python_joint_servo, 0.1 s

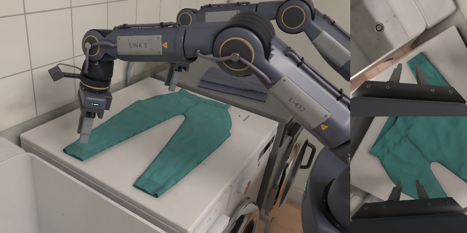R joints -18 65 -24 42 12 69 -44, 684 -84 75, 12 17 -98, -74 67 3, 38. L joints 0 58 -12 44 -21 69 49, 681 327 80, 13 19 -97, 76 -65 -3, 36. Torso joints 499. Base. Camera 174 824 525, 41 -78 -48, -86 -51 10
right.servo_j([-0.320, 1.142, -0.420, 0.735, 0.201, 1.206, -0.766])
right.gripper.move(0.038)
left.servo_j([-0.002, 1.008, -0.209, 0.762, -0.368, 1.208, 0.852])
left.gripper.move(0.036)
torso.move(0.499)
base.move(0.000, 0.000, 0.000)

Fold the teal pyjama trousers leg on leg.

right.servo_j([-0.269, 1.187, -0.387, 0.666, 0.202, 1.209, -0.868])
left.servo_j([-0.011, 1.085, -0.232, 0.668, -0.361, 1.227, 0.949])
